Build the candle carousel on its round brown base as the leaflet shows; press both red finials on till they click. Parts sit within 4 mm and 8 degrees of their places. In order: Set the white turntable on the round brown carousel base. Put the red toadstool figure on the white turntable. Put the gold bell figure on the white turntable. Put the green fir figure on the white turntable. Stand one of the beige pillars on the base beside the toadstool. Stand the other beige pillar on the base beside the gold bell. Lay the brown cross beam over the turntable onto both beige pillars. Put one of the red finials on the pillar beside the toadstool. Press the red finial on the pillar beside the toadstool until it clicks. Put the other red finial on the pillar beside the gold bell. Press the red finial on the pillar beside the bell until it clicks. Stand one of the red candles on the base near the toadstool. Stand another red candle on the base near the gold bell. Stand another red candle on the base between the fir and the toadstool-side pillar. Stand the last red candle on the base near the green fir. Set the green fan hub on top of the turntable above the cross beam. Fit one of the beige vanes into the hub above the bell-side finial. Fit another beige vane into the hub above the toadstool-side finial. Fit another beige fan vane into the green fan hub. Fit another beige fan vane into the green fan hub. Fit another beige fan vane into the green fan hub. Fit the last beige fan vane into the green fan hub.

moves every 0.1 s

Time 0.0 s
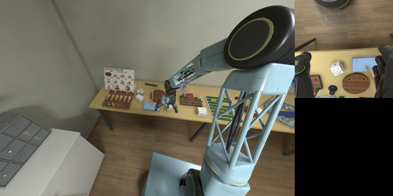C547 R544680380499600500403500526152t500408676i530590678m500590678r470590678e569522309

hold
Ri500503499r500503499
Ri500513494r500513494
Ri500521490r500521490
Ri500528482r500528482
Ri500521485r500521485
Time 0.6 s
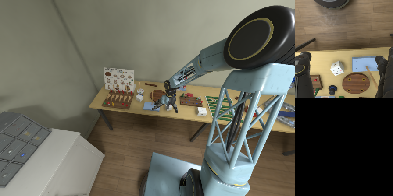C547 R544680380499600500403500526152t500407676i530614666m500590678r470614666e569522309

Ri500512490r500512490
hold
Ri500508494r500508494
Ri500507494r500507494
R501496500t500504500m500497500
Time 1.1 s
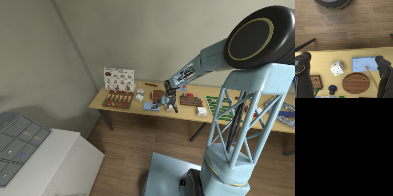C547 R544680380499600500403500526152t500407676i530623659m500590678r470623659e569522309

R502490499t500507500m500493500
R511482497t500510500m500490500
R524475495500501500500t500511500m500489500
R538471493t500510499m500489499
R549470490500502500500t500508499m500489499
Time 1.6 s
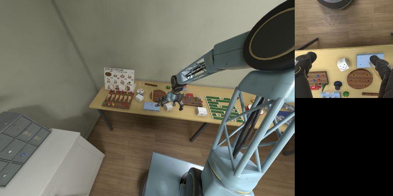C547 R556668378499600500404499527129t500422676i530625657m500574678r470625657e572518300

R554471489500503500500t500506499m500490499
R556472488499503499500t500506500m500490500
R556473488499503499500t500507500m500489500
R556474489t500508500m500488500
R555475489500502499500t500509500m500488500
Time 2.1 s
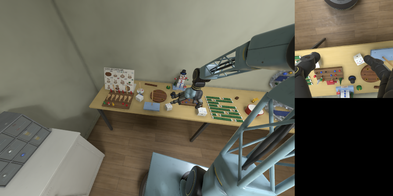C547 R582655372499600500405499531107t500430676i530625657m500560678r470625657e577512283

R554476489500503499500t500509500m500488500
R546481490t500509500m500488500
R536488492t500509500m500488500
R522496496t500509500m500488500
R510503499t500509500m500488500
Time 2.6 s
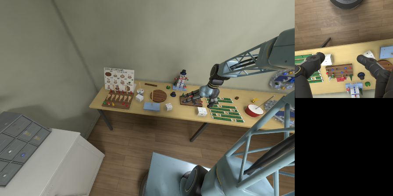C547 R604647368500600501406499533075t500443676i530625657m500541678r470625657e579510277

R503505500t500509500m500488500
Rt500510500m500488500
Rt500511500m500489500
R500500499t500512500m500496500
Rt500512500m500496500
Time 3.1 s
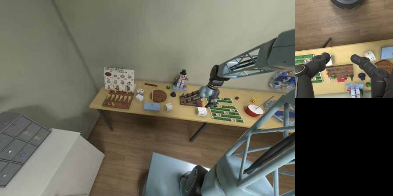C547 R604648368500600500406500533047t500457676i530625657m500527678r470625657e579511278

Rt500512500
Rt500512500
B500500501
Rt500509497i500498502m500485495r500498502 B500500506
Rt500501500i500500499m500499501r500500499 B500500516
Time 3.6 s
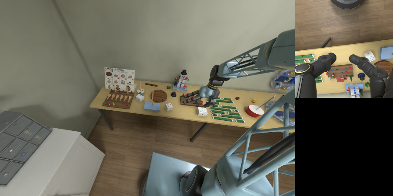C547 R604648368500600501406500533025t500471675i530624658m500519676r470624658e579511277

Rt500503500m500502501 B500500527
R498500501t500507499i500500499m500496499r500500499 B500500537
Rt500503501i500505496m500504501r500505496 B500500545
Ri500505496r500505496 B500500554
Rt500499501 B500500561
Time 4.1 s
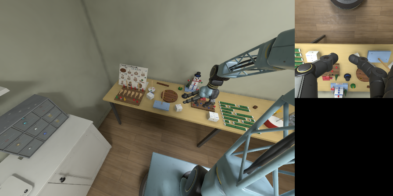C547 R604648368500600500406500533026t500474676i530623658m500523678r470623658e580511277

B500500567
R499500500m500501500 B500500571
B500500575
B500500578
B500500578
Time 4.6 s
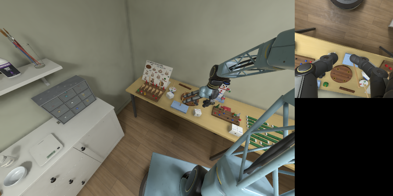C547 R604648368500600500406500533028t500474676i530625657m500525678r470625657e581511277

B500500577
B500500575
B500500573
B500500568
B500500561
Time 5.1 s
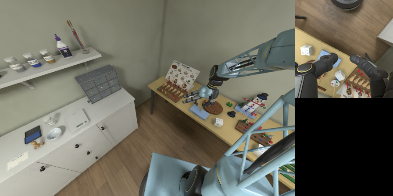C547 R604648368500600500406500533028t500474676i530625657m500525678r470625657e579511278

B500500554
B500500546
R501499499 B500500537
B500500527
B500500517
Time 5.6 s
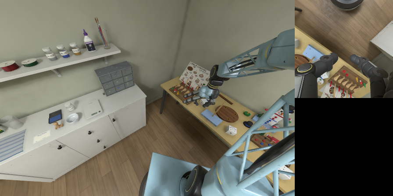C547 R604648368500600500406500533028t500474676i530625657m500525678r470625657e579511277

R502500500
B506500501
B518500499
B531500500
R500502503 B542500500
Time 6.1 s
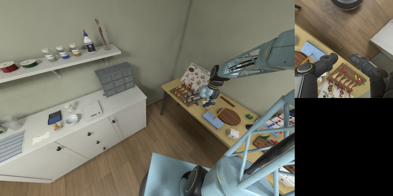C547 R604648368500600501406500533028t500474676i530625657m500525678r470625657e579510275

B551500499
B558500499
B564500499
B566500500
B566500500
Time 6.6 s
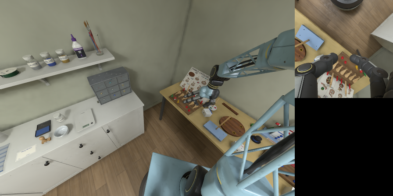C547 R604648368500600500406500533028t500474676i530625657m500525678r470625657e578511274

B562500500
B557500499
B549500499
B539500500
B527500500
